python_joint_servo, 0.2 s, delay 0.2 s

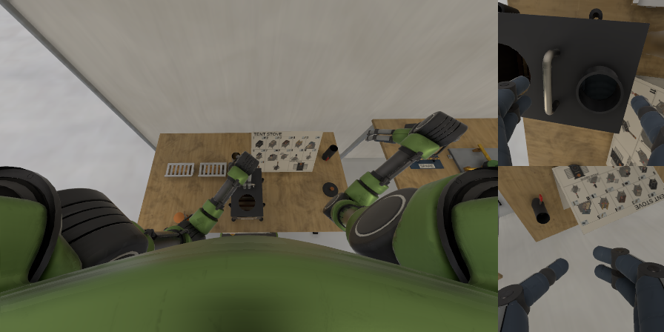R joints 46 17 118 0 -104 -117, 481 -521 487, 51 30 -81, 5 93 37, 27, tips 0 -23 145, 12 22 147, -12 22 146. L joints -37 -4 106 -20 -76 -143, 403 10 253, -14 1 -99, 99 0 -14, 113, tips 0 66 146, 12 -64 147, -12 -64 147. Torso joints 738. Base. Head 0 66. Camera 93 -2 1070, 41 0 -91, 0 -100 0
right.servo_j([0.805, 0.296, 2.052, 0.004, -1.808, -2.050])
right.gripper.move(0.027)
right.move_thumb(0.000, -0.023, 0.145)
right.move_index(0.012, 0.022, 0.147)
right.move_middle(-0.012, 0.022, 0.146)
left.servo_j([-0.644, -0.071, 1.845, -0.341, -1.334, -2.493])
left.gripper.move(0.113)
left.move_thumb(0.000, 0.066, 0.146)
left.move_index(0.012, -0.064, 0.147)
left.move_middle(-0.012, -0.064, 0.147)
torso.move(0.738)
base.move(0.000, 0.000, 0.000)
head.move(0.001, 1.149)

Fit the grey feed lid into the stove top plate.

left.servo_j([-0.643, -0.060, 1.917, -0.334, -1.415, -2.522])
left.move_thumb(0.000, 0.066, 0.145)
